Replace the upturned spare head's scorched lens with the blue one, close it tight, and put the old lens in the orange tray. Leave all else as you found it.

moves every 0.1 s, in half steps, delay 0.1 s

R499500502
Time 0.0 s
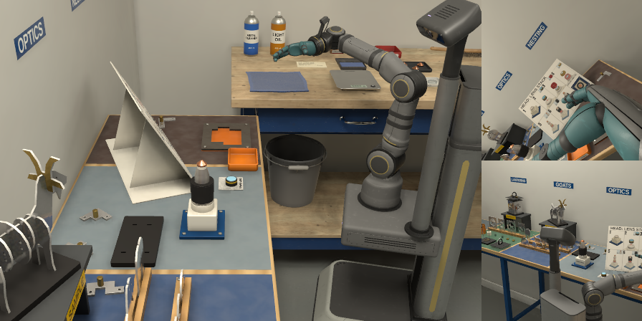C528 R542630669469499405408526530081t513490603i518589604m503590605e632648649

B501502501
B502508502
B505517505
B507527507
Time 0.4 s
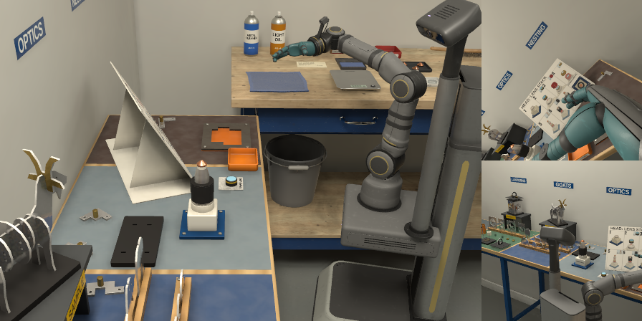C528 R541630667469499405408526530081t513490603i518589604m503590605e631648648

B509536510
R497500497 B511543512
B513550514
B515556516
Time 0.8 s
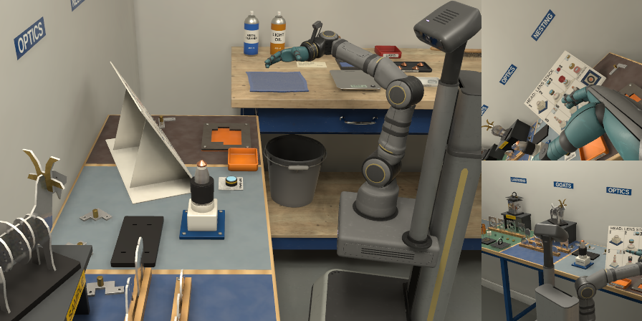C528 R532630647472499404407526527081t513490603i518589604m503590605e623648630

B516562518
B517566519
B518570519
B518572520
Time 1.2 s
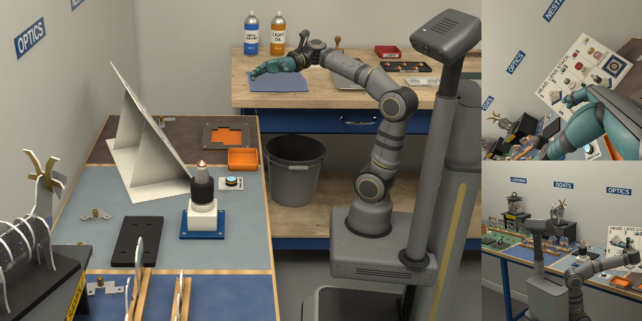C528 R522630620477499403406526522081t513490603i518589604m503590605e615648612

B518573520
B518572520
B518570520
B518567519
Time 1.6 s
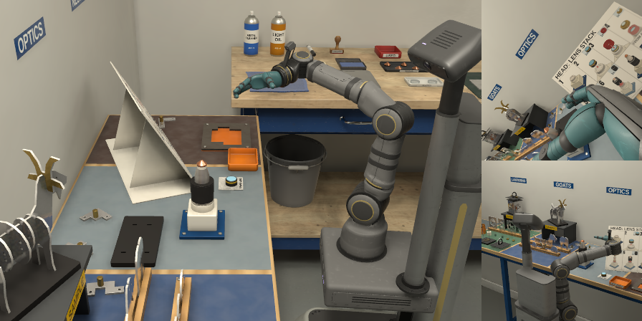C528 R509630582483499401405526516081t513490603i518589604m503590605e601648576

B517564518
B516559517
B514553515
B512546513
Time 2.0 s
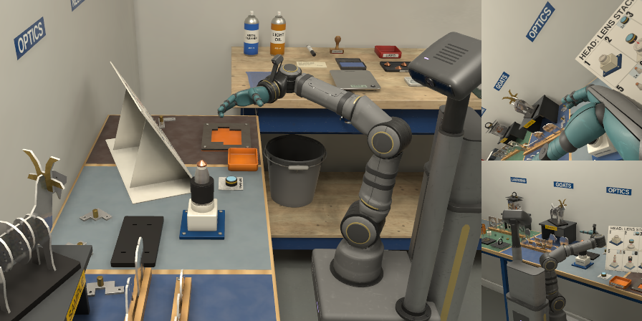C528 R502630556487499401404526512081t513490603i518589604m503590605e595648557

B510539511
B508531509
B506522506
B503512503
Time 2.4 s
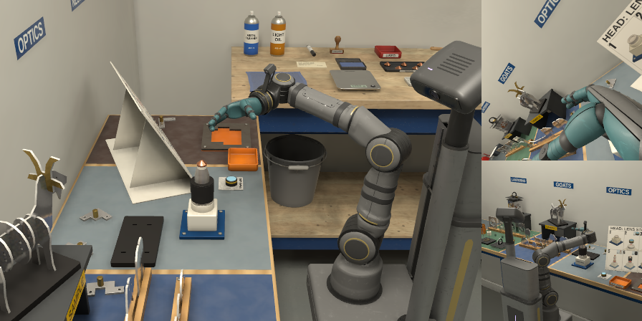C528 R498630536490499400404526509081t513490603i518589604m503590605e590648538

hold
hold
hold
hold
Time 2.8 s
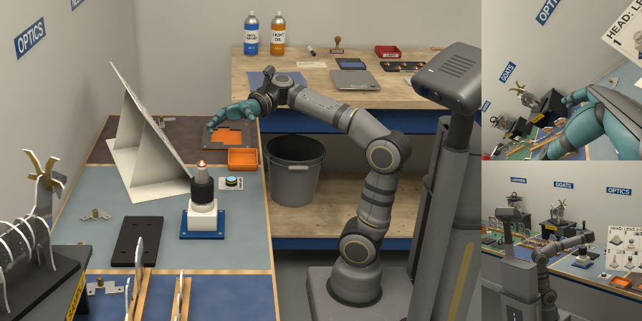C528 R498630536490499400404526509081t513490603i518589604m503590605e590648537

hold
R497496501
R497488501e500488500
R497476501e500476500
R499462502e500460500
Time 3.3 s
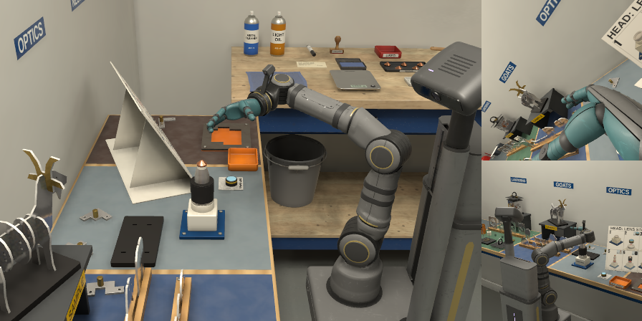C528 R498629536491499400404526509081t513490603i518589604m503590605e590648537

R499450502e500450500
R500436500e500444500
R498432499e497440501
R498430499e497440501
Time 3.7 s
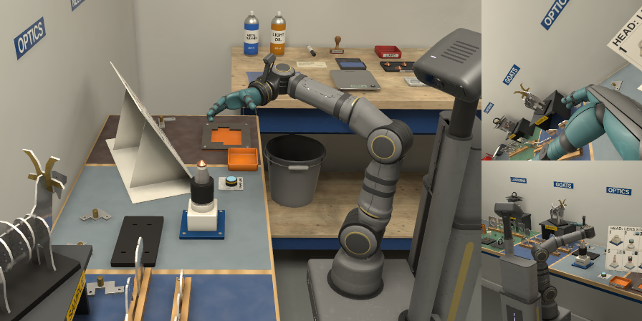C528 R498620536490499400404526509081t513490603i518589604m503590605e590639537

R497436501e497440501
R497438501e500440500
R499438502e500440500
R499440502e500440500
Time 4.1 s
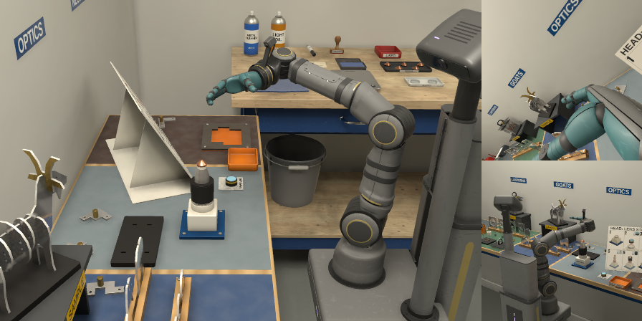C528 R498611536491499400404526509081t513490603i518589604m503590605e589630537

R499440502e500440500
R497442501e500440500
R497440501e500440500
R498442499e500440500
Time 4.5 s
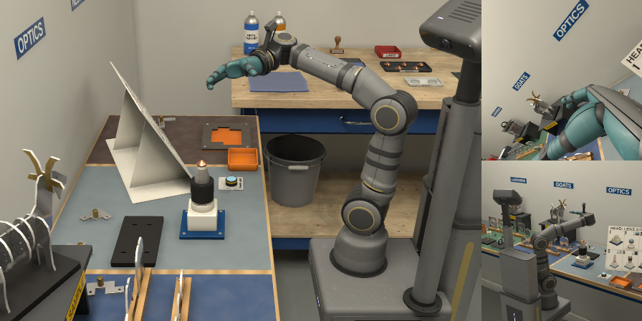C528 R498602536491499400404526509081t513490603i518589604m503590605e589621537

R498442499e500440500
R498440499e500440500
R497440501e500440500
R497440501e500440500
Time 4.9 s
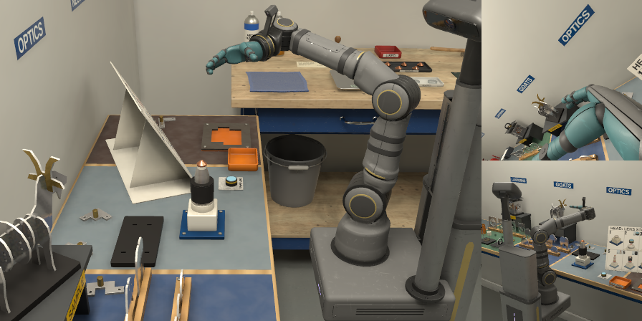C528 R498593536491499400404526509081t513490603i518589604m503590605e589612537

R499440502e500440500
R499440502e500440500
R499442502e500440500
R497440501e500440500
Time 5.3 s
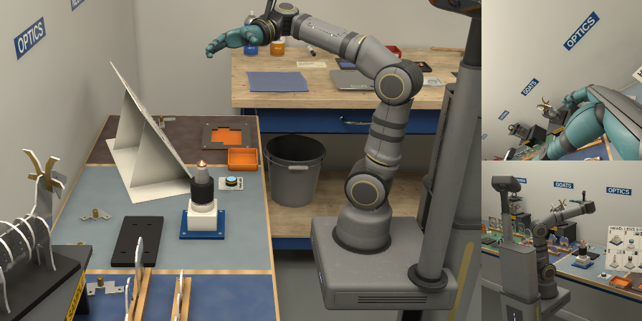C528 R498584536491499400404526509081t513490603i518589604m503590605e589603537

R497442501e500440500
R497446501e503440499
R497456501e504442499
R498468499e504456499
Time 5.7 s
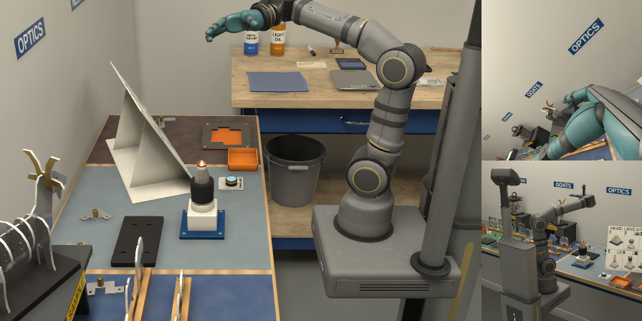C528 R498575536491499400404526509081t513490603i518589604m503590605e589594537

hold
hold
hold
hold
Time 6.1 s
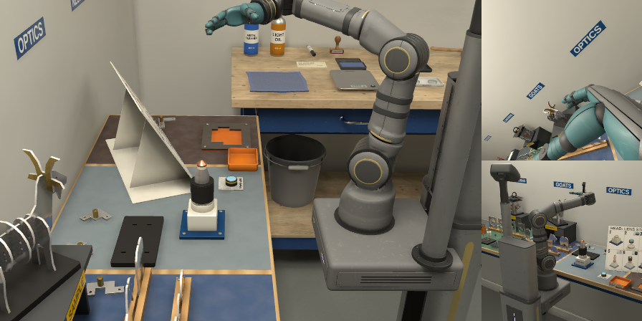C528 R498573536490499400404526509081t513490603i518589604m503590605e590590537

hold
R494506498500500494500
R488524490502498482500
R478550478504496461500
R469582465509494438500
R464614455514496416500
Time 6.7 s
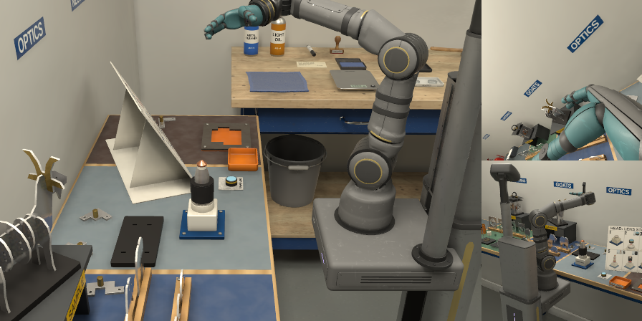C528 R496577534492501400407537508081t513490603i518589604m503590605e588590537

R464644449523500396500
R470666450531510382500
R475680459545522374500
R483686474560534372500
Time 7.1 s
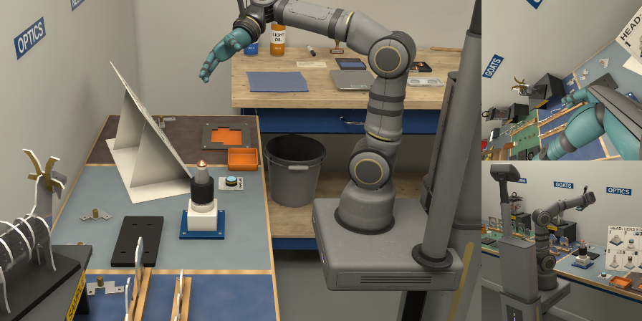C528 R491599526496514401439578514081t513490603i518589604m503590605e581590539

R488682492576546381500
R490668512590556394500
R489644528600564416500
R483616541607568440500
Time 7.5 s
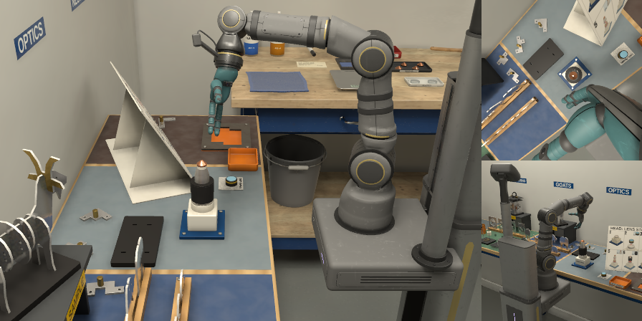C528 R489625524495546411494588546081t513490603i518589604m503590605e572591540

R473586546608566465500
R465558545603562487500e437518488
R458534539596554503500e445520489
R457516530581546515500e452518491
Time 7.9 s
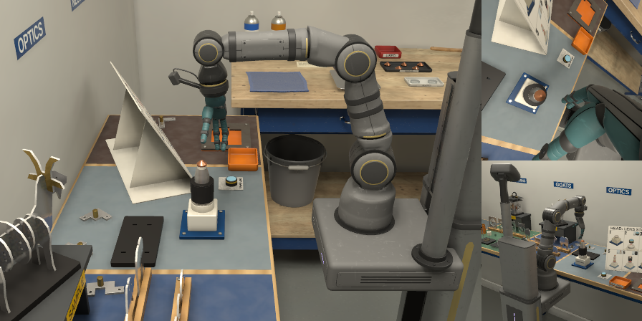C528 R486642532490587451536549579081t513490603i518589604m503590605e562593539

R459504523567536521500e461516490
R466498514550526522500e471512491
R474494509534518519500
hold
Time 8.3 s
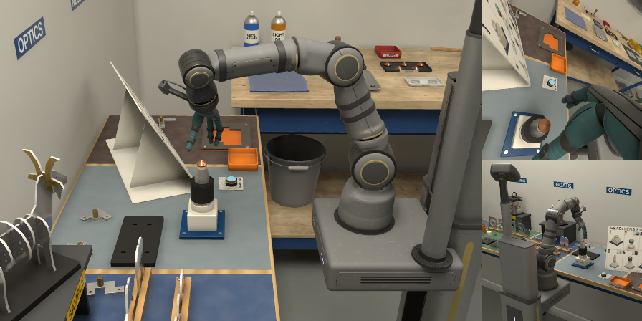C528 R479644537475597493552519583081t513490603i518589604m503590605e555596537

hold
hold
hold
hold
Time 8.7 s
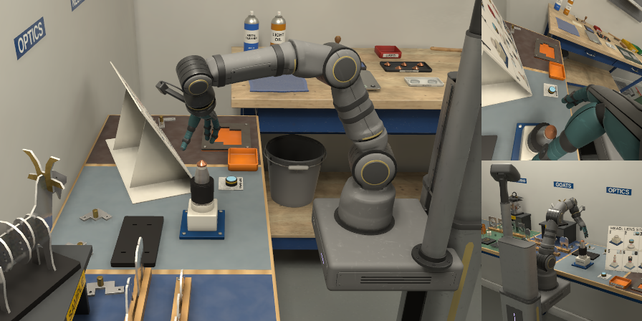C528 R478644538472596500554516582081t513490603i518589604m503590605e554596537

hold
hold
R499500504
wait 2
R504520501502504482500t500505501i500495501m500495500
R506546500501510465500
R509584499498522453500i500495501m500495500
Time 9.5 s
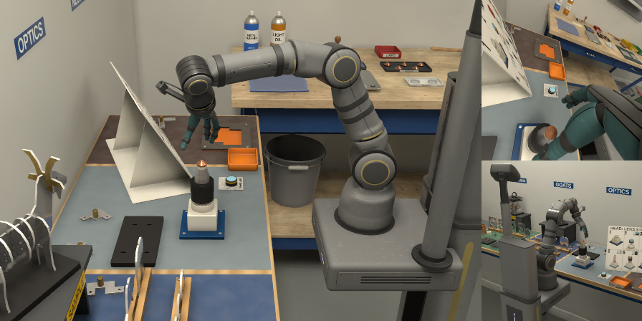C528 R478645538475597500555514582081t513492604i518586605m503587605e551597537

R507614498496536453500t500506500i500495500m500495500
R507622498495544463500m500495500
R504612499497546478500t500505501i500497500m500498500
R504586501499540491500t500517501i500490501m500494500
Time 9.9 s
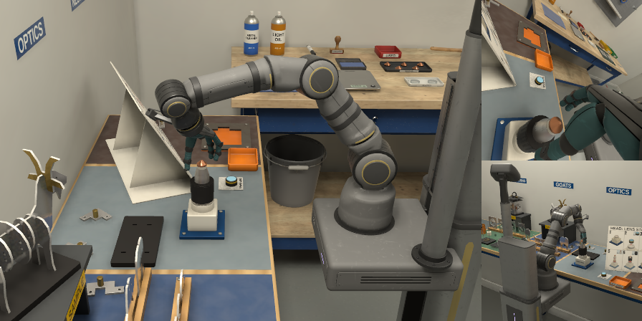C528 R480661538498600500571501571069t513499604i518580605m503581605e539606537

R502562501499530497500t500503500i500498500m500497500
R501536503500520500500t500506499i500494499m500492500
Rt500494499i500492499m500489500
Ri500489500m500488500
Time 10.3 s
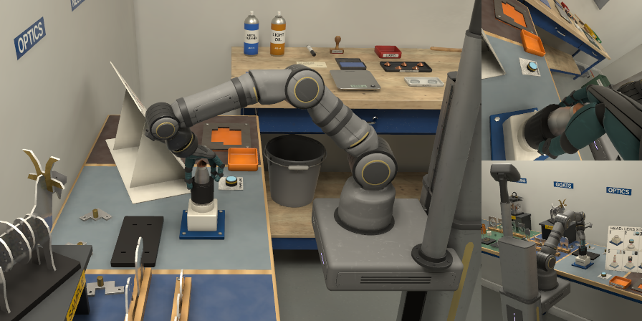C528 R480670537500600500581500559058t513505605i518575606m504577605e536609537

Rt500506500i500497500m500499500
R498500499t501523498i500489499m500498499
Rt502536493i499481497m500493498
Rt503537492i499476496m500489498
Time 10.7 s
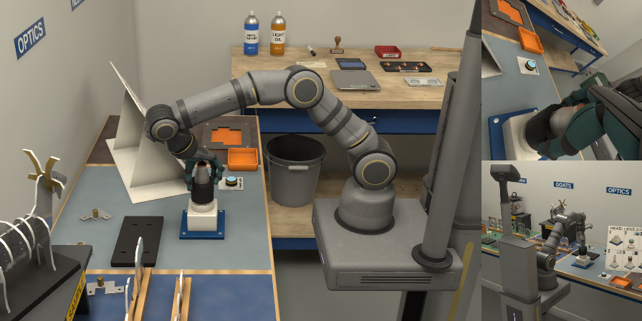C528 R481671538500600500582500557052t513507605i518571605m503571605e535609537

Rt503537490i499473494m500486497
Rt503537490
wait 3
R500500500500486500500
R500500500500472500500
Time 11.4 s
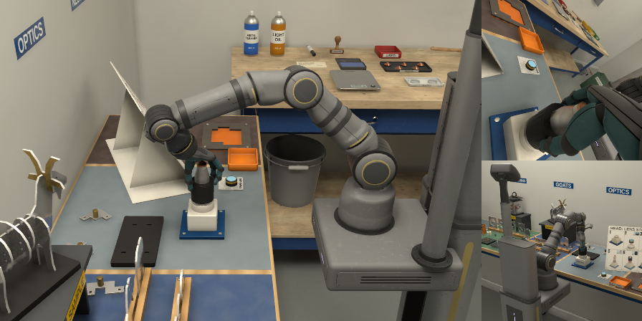C528 R480671538500600500582500558050t513508605i517571605m503570605e535609537

R500500500500454500500
R500500500500442500500
R499500502500432500500t498537490
R499500502500424500500
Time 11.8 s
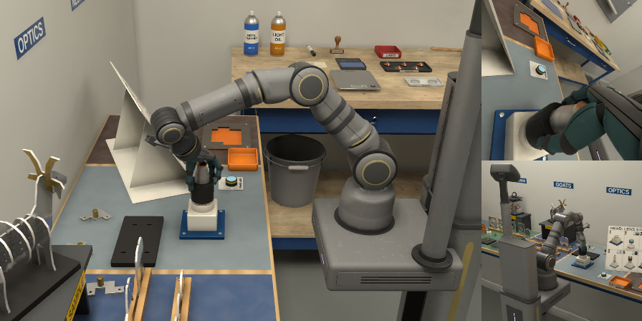C528 R481671537500600500567500574049t518508605i517571605m501569605e538607537

R497500501500416500500t495537490m503488498
R497500501500406500500
R499500502500386500500
R499500502500366500500
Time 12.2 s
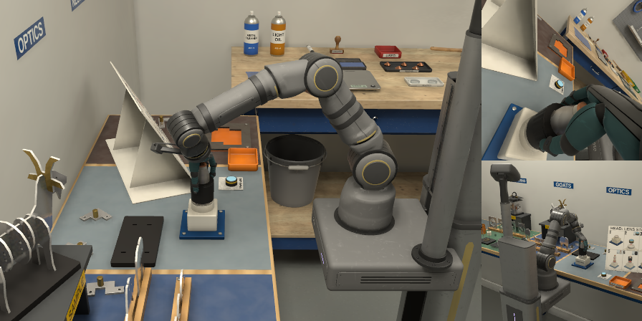C528 R480671538500600500522500598050t512508605i518570605m503570605e547599536

R502500501500352500500
R502500501501344498500
R504500501501342498500
R504500501500344500500
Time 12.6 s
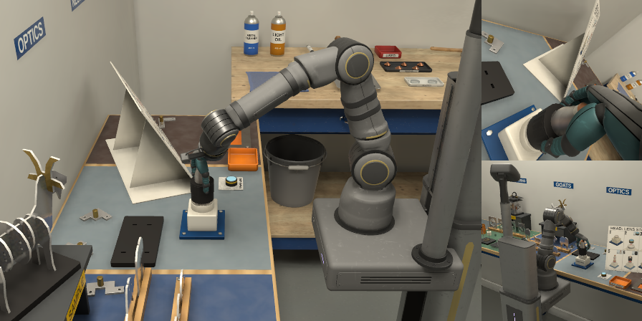C528 R480671537501600499447501585050t511508604i519570605m503570605e565592537

R504500501500362500500
R503500503499382502500
R503500503499400502500
R503500505499410502500
